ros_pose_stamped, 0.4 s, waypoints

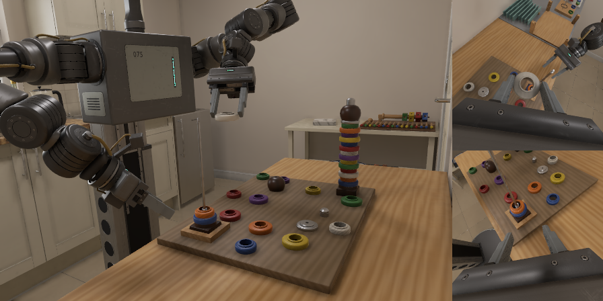R 470 -302 118, 25 67 -69, 94 -34 0, 60. L 515 -121 299, 31 -65 -70, -90 -43 0, 53. Camera 989 -715 379, -61 76 -22, 78 62 -5
right_pose: {position: {x: 0.4700, y: -0.3020, z: 0.1180}, orientation: {x: -0.755, y: -0.527, z: -0.321, w: 0.223}}
right_gripper: {position: 0.0603}
left_pose: {position: {x: 0.5147, y: -0.1210, z: 0.2989}, orientation: {x: 0.779, y: -0.491, z: 0.330, w: 0.208}}
left_gripper: {position: 0.0533}

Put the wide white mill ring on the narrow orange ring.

right_pose: {position: {x: 0.4696, y: -0.3027, z: 0.1179}, orientation: {x: -0.753, y: -0.530, z: -0.320, w: 0.224}}
left_pose: {position: {x: 0.4861, y: -0.1861, z: 0.3191}, orientation: {x: 0.778, y: -0.493, z: 0.330, w: 0.209}}
left_gripper: {position: 0.0435}
